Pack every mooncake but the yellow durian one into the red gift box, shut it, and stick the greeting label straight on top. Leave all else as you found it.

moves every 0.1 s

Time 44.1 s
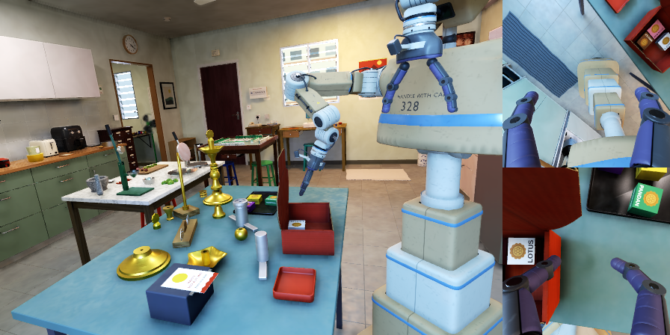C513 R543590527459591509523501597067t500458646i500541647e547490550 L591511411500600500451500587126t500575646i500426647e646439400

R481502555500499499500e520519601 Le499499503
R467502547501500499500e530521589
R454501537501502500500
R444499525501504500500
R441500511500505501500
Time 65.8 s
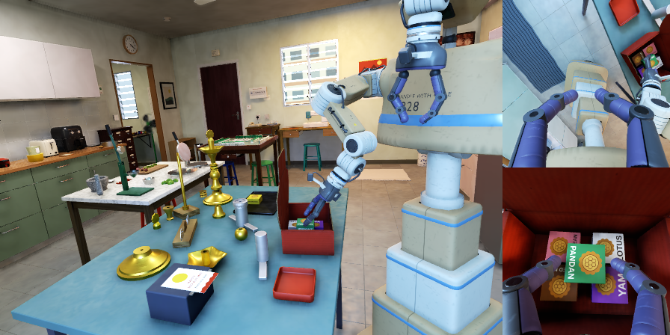C513 R539599478440579513521500598067t500458646i500541647e566503498 L587518406495600507427492568022t500520646i500481646e647444391

R508457501495510495500e495454503 L488530476511456505500e500518475
R509454503489519489500e489447514 L488530476512455504500e505534461
R509458505484527484500 L490527479512457504500
R507462506480531480500 L490527478513457503500
R508464507476532478500 L489528480514456502500
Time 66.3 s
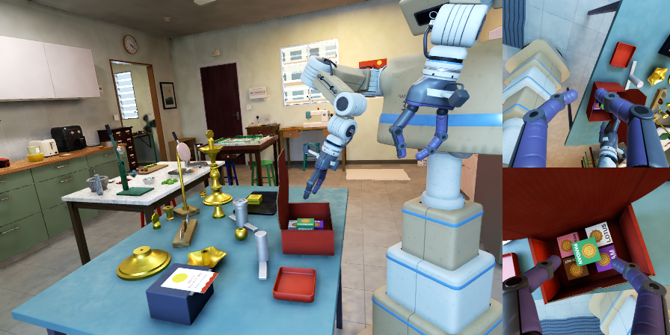C513 R544577479463592510556514582067t500458646i500541646e557480511 L580535393478596519403480489022t500520646i500481646e649462371

R508464508474531478500 L489525482513458501500
R509462509471529477500 L491521485511464501500
R509462509470525477500 L494516489509472501500
R508467509474520481500 L498508495505485500500
R506475506480514486500 L500501499
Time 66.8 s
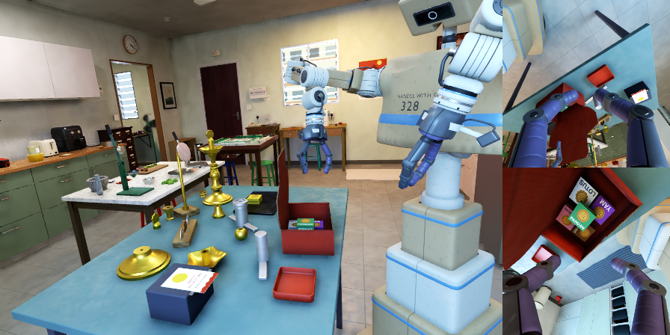C513 R549559481495596471592516536067t500458646i500541646e550477553 L575545386466592521425487435022t500520646i500481646e652474363

R504485503488508492500
R502495501495503497500 L501499501500500501500
L501499500
L502499500500500500500
hold
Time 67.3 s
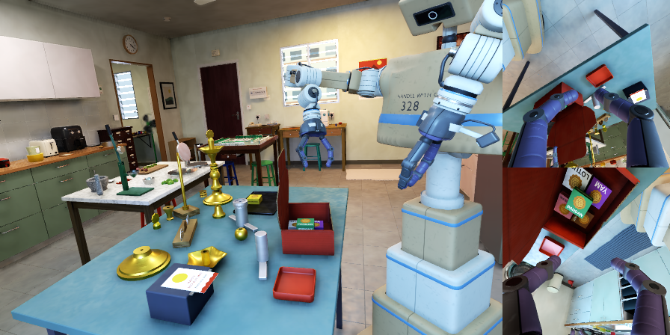C513 R550555482499592460595513528067t500458646i500541646e551480563 L574546386466592521425487435022t500520646i500481646e652474363

hold
L501498501
R502499500
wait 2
L502498501
hold
B501501497
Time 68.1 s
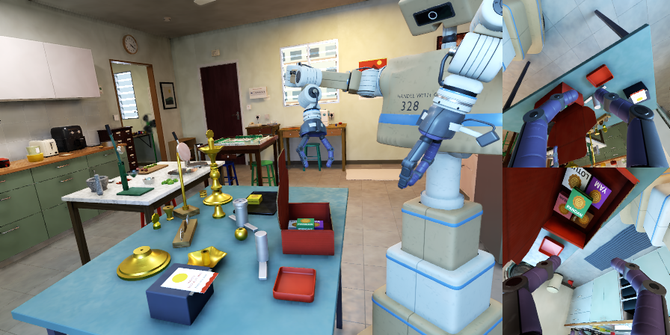C513 R550556482499592460595513528067t500458646i500541646e551480562 L575545386466592521425487435022t500520646i500481646e652474363

R501499501 B502503489
B504506477
B506510465
B508513454
B510516445
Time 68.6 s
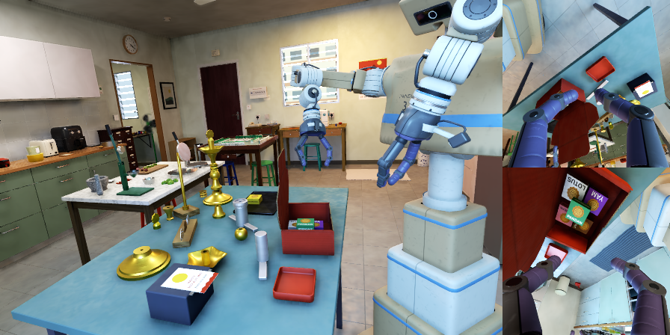C513 R550556488495592461598513518067t500458646i500541646e559480568 L564545391468592524419487443022t500520646i500481646e639474359

B512518437
B514520431
L501499500 B514520427
B515521422
B515521424
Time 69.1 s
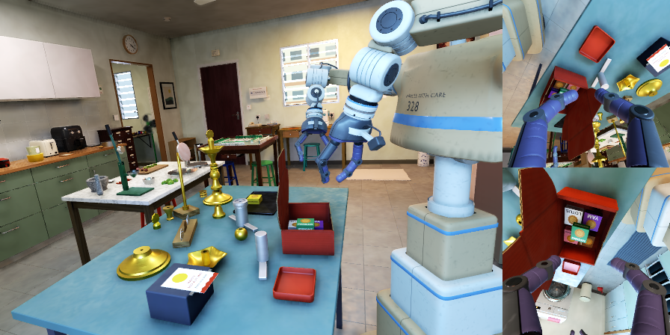C513 R551556502486592463599513494067t500458646i500541646e581480579 L542545404475592531408487463022t500520646i500481646e604474356

B514521426
B513520428
B513519433
B511517441
B509514450
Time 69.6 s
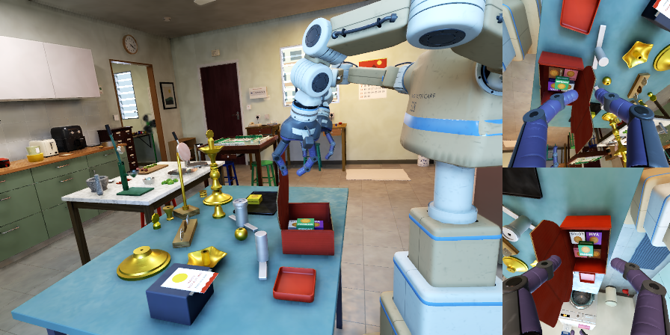C513 R557556517476592468594513468067t500458646i500541646e606480584 L522545425484592536401487489022t500520646i500481646e570474362

B507510462
B506508473
B503505484
hold
hold
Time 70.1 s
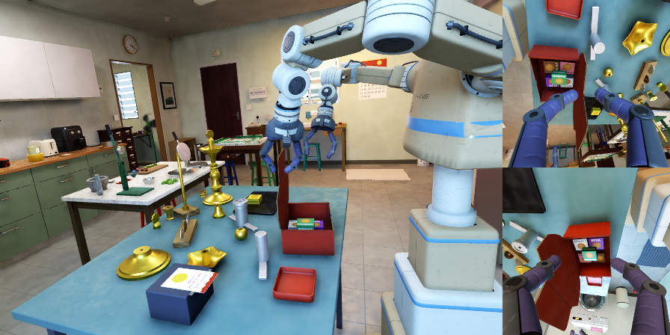C513 R560556523473592471590513458067t500458646i500541646e614480584 L516545435488592538401487500022t500520646i500481646e559474366

hold
hold
hold
R489499500t500511500i500489500 L499503500
R475499501t500512500i500488500 L498508501
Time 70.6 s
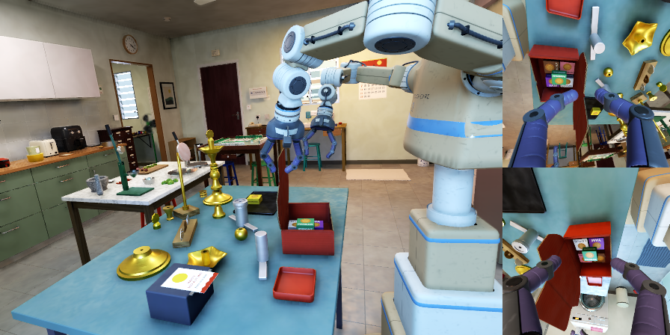C513 R559556523473592471590513458064t500460646i500540647e613480583 L516546435488592538401487500022t500520646i500481646e559474367

R462500502t500512500i500488500 L496513502
R454500502t500512500i500488500 L495517503
R452501501t500512500i500488500 L494518504
R454502500t500503499i500495499 L495519505
R469509498t500503500i500496500 L499520505
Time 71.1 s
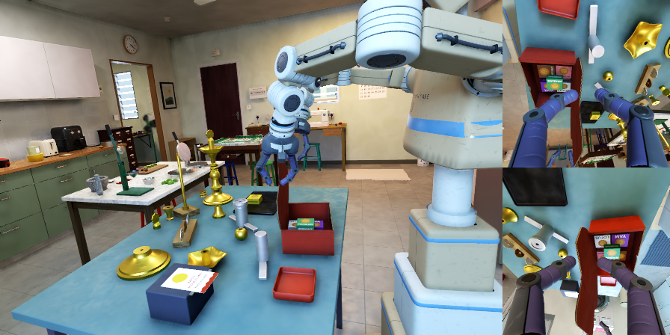C513 R535557525474592470590512459027t500478646i500522647e601481572 L512556437488592538401487500022t500520646i500481646e557480370

R484515495t500502499i500496499 L501521507500499501500
R494519492t500507499i500491498 L503521509
R498520492t500501500i500499500 L504520509
R500521491t500503500i500495499 L503520508
R500518492t500498501i500503501 L502517507
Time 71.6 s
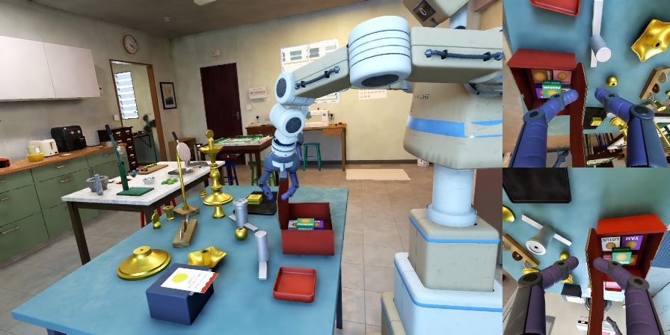C513 R529568521473592471590513458019t500481645i500517646e595488566 L513568442487592538401487499022t500520646i500481646e555487374

R501509496t500499501i500502501 L502509504
L502502501
R502498500
hold
hold
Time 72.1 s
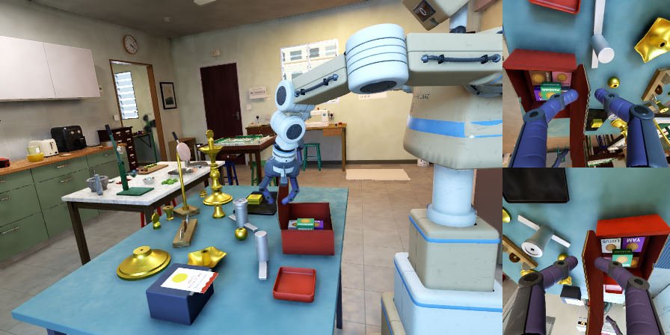C513 R529570520473592471590513458022t500480646i500519646e595489566 L513570443487592538401487499022t500520646i500481646e554489375

hold
R501498500
L501499500
R501498500
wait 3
R503498500t500505500i500495500 L502498500500500499500t500495500i500505500
R504498499500500499500 L503498500500499499500
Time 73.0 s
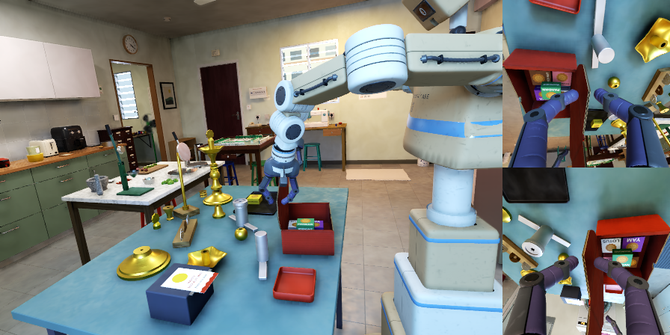C513 R529570520473592471590513458018t500483646i500517647e595489566 L513570443488592538401487499017t500517646i500483647e554489375

R503499499499501499500t500505500 L504498500500499499500t500495500
R503499499499501499500t500505500i500495500e498498495 L504498499500499499500t500495500i500505500
R504499500t500505500i500495500 L504499499500499499500t500495500i500505500
R504498499500501498500t500505500i500495500 L504499500500498499500t500495500i500505500
R506498498500505497500t500505500i500495500 L506499500500494498500t500495500i500505500
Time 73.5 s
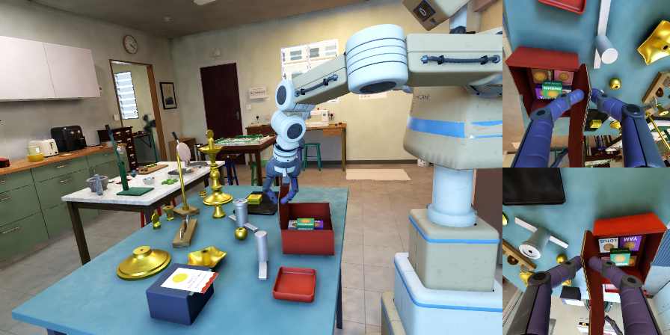C513 R530570520475592470590510457004t500490646i500510647e595488565 L514570443489592537401489497004t500511646i500490647e554489375

R508498496500510496500t500505500i500495500 L508498501499489496500t500494500i500505500
R512499494500520494500t500501500i500498500 L513498503498480493500t500499500i500505500
R514499490499529491500t500505497i500493497 L517498505497472491500t500495498i500507497
R514499487498533491500t500510494i500487493 L518499508498468491500t500490494i500513493e497500512
R513499485497535493500t500515492i500482490 L517499510500466492500t500484491i500517490e498500514
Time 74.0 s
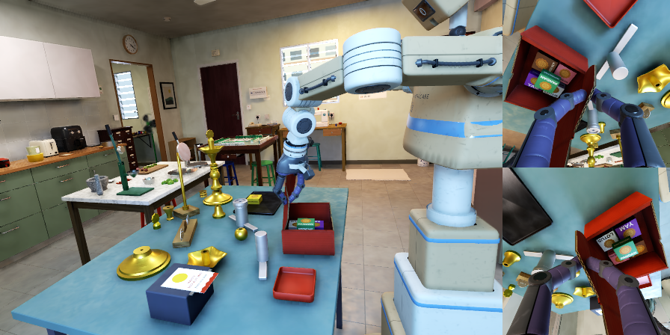C513 R536570516476595480560499420000t500490646i500506645e594489564 L521571444486595528413501451000t500510647i500494646e554489377

R512498482496534494500t500516492i500485492 L516498512502466493500i500515492
R511498482495535494500e493504488 L517498513503466494500t500485493
R507499482494534496500t500514493e493504488 L514499514504466494500
R506500482492535497500t500514494i500486493e494508490 L512500515506465494500
R506501482491534498500e495510491 L511501515508466495500
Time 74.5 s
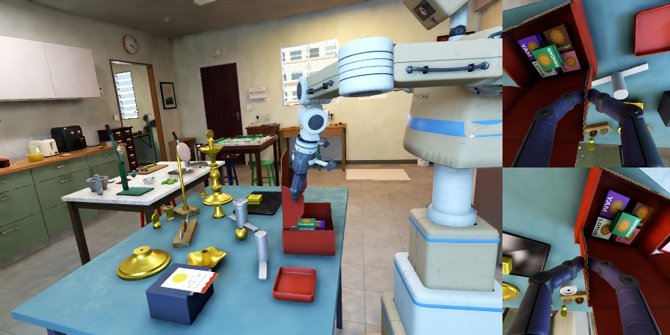C513 R540570508473595486499485401000t500492646i500506645e591492559 L528571450481595524460514409000t500508646i500494646e553491383

R507504483490532500500e497513494 L513503513509468497500
R515510488491518506500 L518510506511482502500
R523517493492504512500 L524517499512496508500
R527523496494495516500 L526522494511505513500
R525526498496491518500i500483492 L524525493510509515500
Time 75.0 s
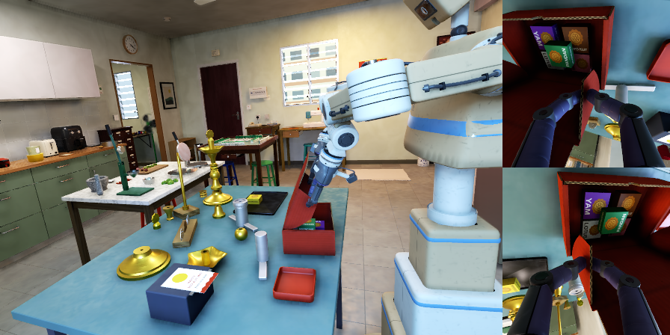C513 R548576503456588480484471406000t500493645i500508646e595502566 L537577451468588536475529407000t500507645i500493646e554501375

R521526499499490517500 L519525493507510515500t500488494i500517491
R516523501501491514500 L515522493505509514500
R509513502501494508500 L508512495503506509500
Rt500510495i500481490
R501501500
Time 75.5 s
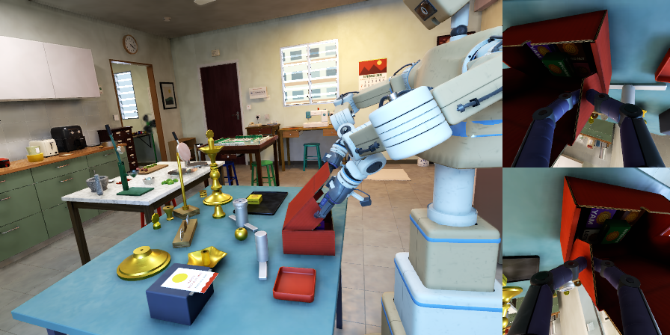C513 R554585503442578475502470405000t500494645i500508646e606515575 L542585449457577547459530414000t500507645i500492646e561514362

hold
Rt500507497i500485493
Rt500503499i500495498
R501501500500500500500t500499500i500501500
Rt500497500i500503500
Rt500495500i500504500
Rt500481501i500517500 Lt500489495i500519490
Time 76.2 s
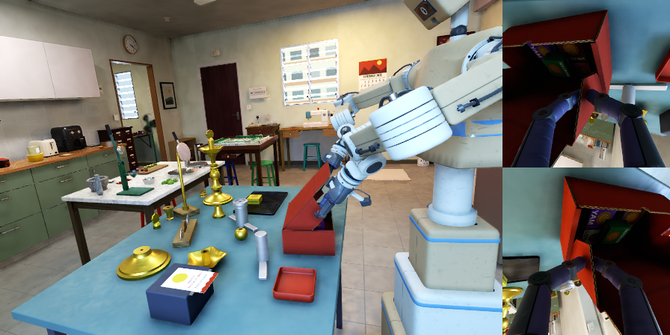C513 R554585503442577475502470405004t500491645i500511646e606515575 L542585449457577547459530414000t500506645i500492646e561514361

Rt500468500i500524500
Rt500474500
Rt500488500
Rt500500501
hold
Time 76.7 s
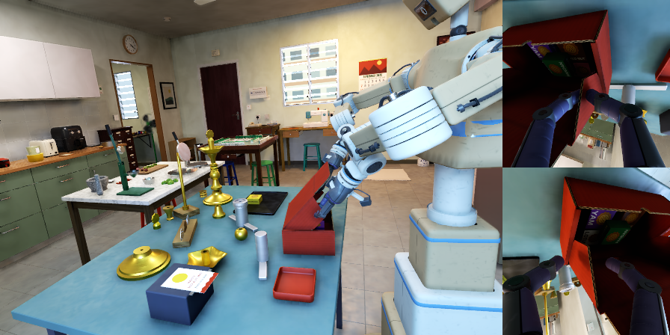C513 R554585503442577474502470405056t500463646i500535647e606515575 L542585449457577548459530414000t500507645i500492646e561514361

R502499500t500502500
R504499500
R511498500
R519496501
R522494509
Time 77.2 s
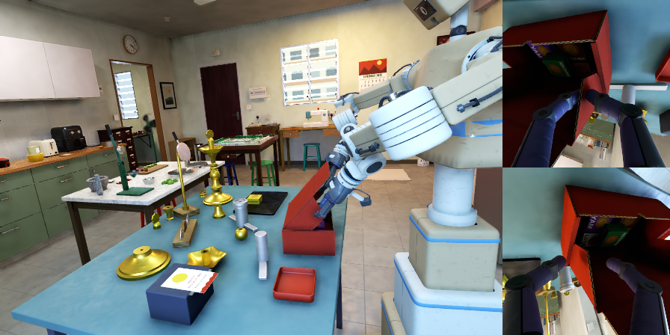C513 R558585503442577474502470405054t500465646i500535647e608515576 L542585449457577548459530414000t500507645i500492646e561514361

R521493520e519493521
R518491537e536488533
R513488549500497500500e551482539
R503482541502484498500
R491477524505469497500
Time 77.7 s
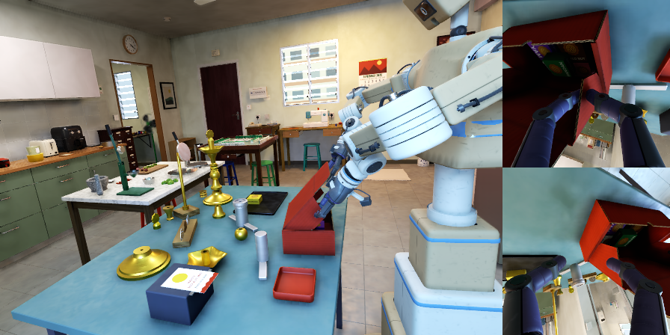C513 R566579521446578470512471405054t500465646i500535647e627507591 L543585449457577547459530414000t500507645i500492646e561514361

R481474508507459495500
R476473497508454494500
R475473491509452494500
R475472488509451494500e439466453
R476472482508453494500e436461435 Lt500490496i500520490
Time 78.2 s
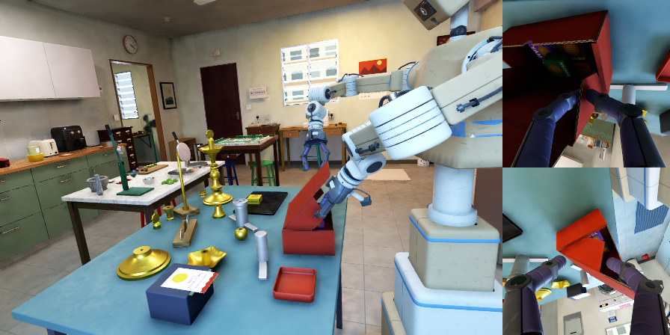C513 R555566521489588453578478442054t500465646i500535647e609492581 L543585449457577547459530414000t500507645i500492646e561514361

R476472473507458494500e440461419
R480478457505472497500
R484485442503486499500
R489492438502495501500
R492495442501499503500
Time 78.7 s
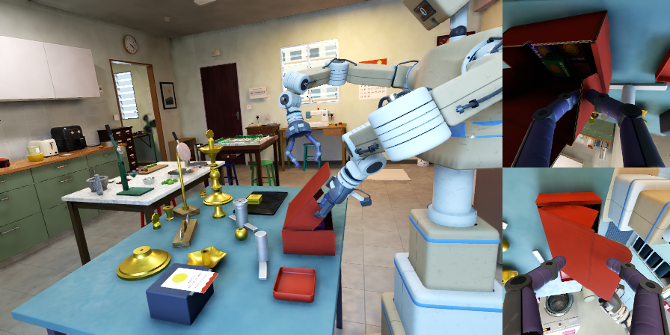C513 R544557498514591460595476479054t500465646i500535647e587480545 L543585449457577548459530414000t500507645i500492646e561514361

R498499454501500506500
R503502466502500509500
R506503473502500512500
R506503479501501513500
R505501488500501509500
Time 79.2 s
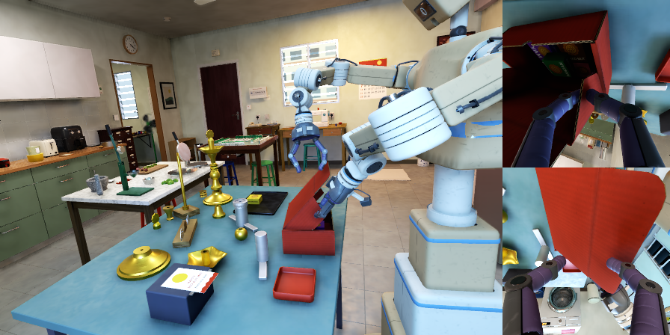C513 R543558478499593464598493479054t500465646i500535647e585482540 L543585449457577548459530414000t500507645i500492646e561514361

R503499497
hold
hold
hold
hold
R502499502
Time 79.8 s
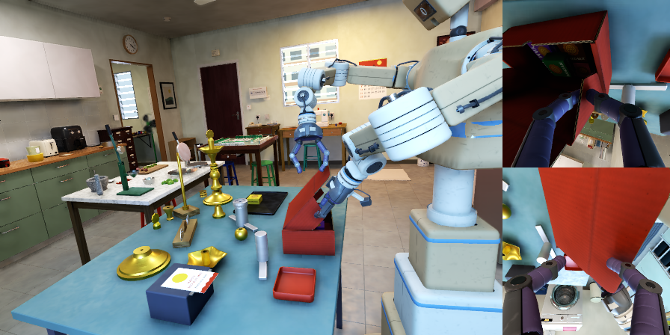C513 R544558477496593464598496478054t500465646i500535647e585482540 L543585449458577548459530414000t500507645i500492646e561514361

hold
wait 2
L501500501t500495498i500511495
R502499501500500499500 L502500501t500501500i500501500
Lt500502500i500498500
L503500501500501500500t500504500i500496500
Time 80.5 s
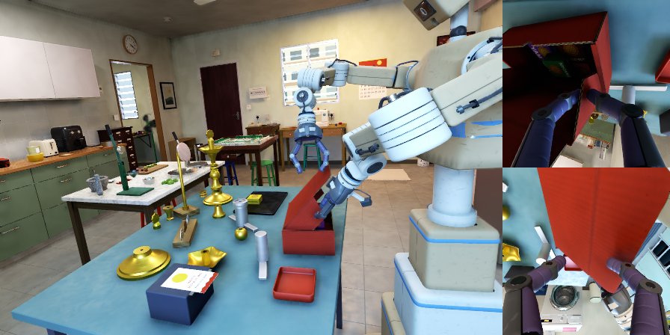C513 R544558477497593464597495478054t500465646i500535647e585482540 L543586449458577548459530414001t500508646i500491647e561514361

R502499501 L508502500500505503500t500511500i500490499
L513504500501510506500t500523500i500479500
R503499501500500499500 L517506500503515508500t500522500
L519507499504518510500t500512500i500488500
R502500500 L519508499504518511500i500495500
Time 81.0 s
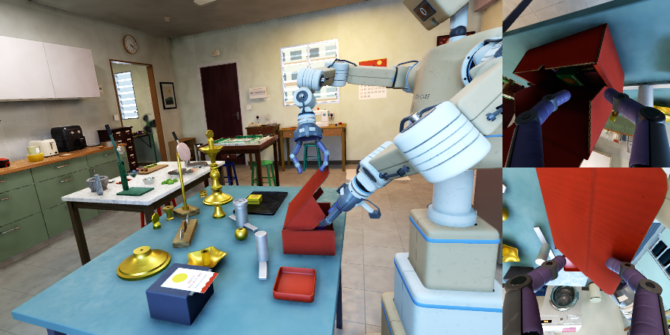C513 R544558478498593464597494478054t500465646i500535646e585482540 L551589448461570560436527428045t500532646i500471647e568521353

L518509502503517511500
R502500501499500499500 L510509509502512508500
L503510514502507505500
R501500502500500499500 L498510514
R503500501 L497509510
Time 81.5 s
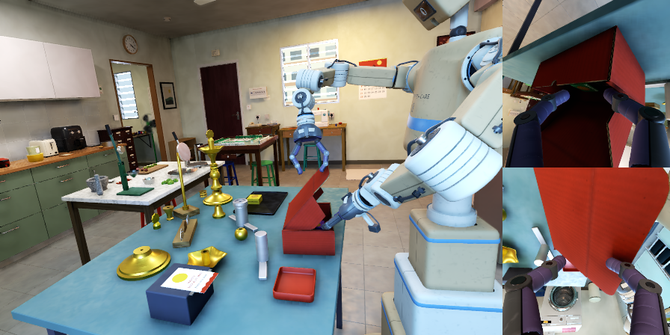C513 R544559478499593464597492478053t500465646i500534646e585482540 L553595454465564568423522440045t500532646i500470647e572528352

R507503499500500501500 L498507505
R512507498500500503500i500502501 L500505502
R515512498501500504500
R515517498501500505500 Lt500502501
R513519499501500506500
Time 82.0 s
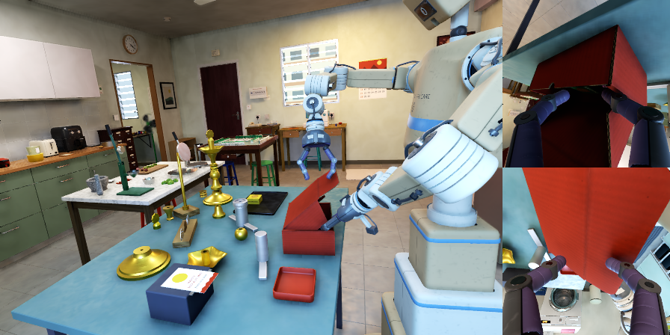C513 R550565476493593465598499478053t500465646i500534647e585486543 L552596455464564568423521440043t500529645i500470647e571529354

R510521499501500506500 Lt500503501
R506524500501500507500i500503501
R501525501502500509500 Lt500504501
R494523502502500509500i500503501
R490521503502500508500 Lt500505501
